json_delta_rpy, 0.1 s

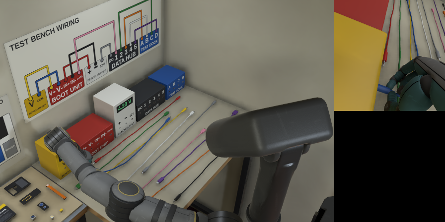R 630 -18 36, 30 13 -95, -38 -89 -24, 0, tips 7 36 89, 15 49 93, 6 37 57. Base. Camera -162 539 995, 48 -64 -61, -79 -61 2

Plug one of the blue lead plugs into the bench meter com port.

{"arm": {"position": {"x": 0.6, "y": 0.1, "z": -0.2}, "rotation": {"roll": 0.0, "pitch": 0.1, "yaw": 0.0}, "index": {"index_x": -0.1, "index_y": -1.3, "index_z": -1.2}}}
